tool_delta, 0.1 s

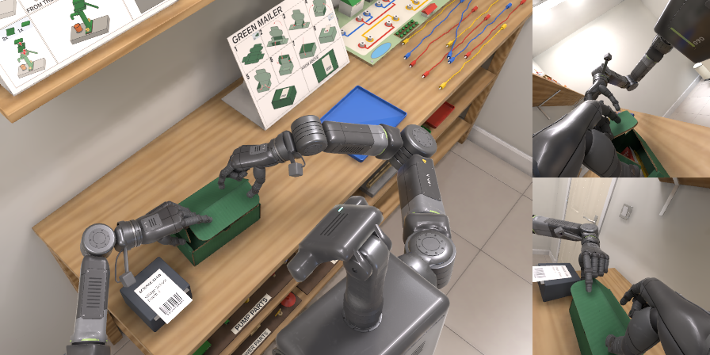R -51 1018 714, -32 92 -22, -95 -29 14, 35, tips 15 12 124, 15 81 125, 6 43 74, -10 40 66, -21 39 60. L -148 1063 625, 55 77 33, -71 64 -29, 51, tips 15 -2 125, 15 -92 126, 7 -44 74, -10 -40 66, -21 -39 60. Base. Camera 2018, 1 81 59, 100 -2 0

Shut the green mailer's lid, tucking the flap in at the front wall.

R507508504505496520500t500500500i500500500m500501500r500500501l500500500 L500500500i500500500m500500501l500500500 B500500500
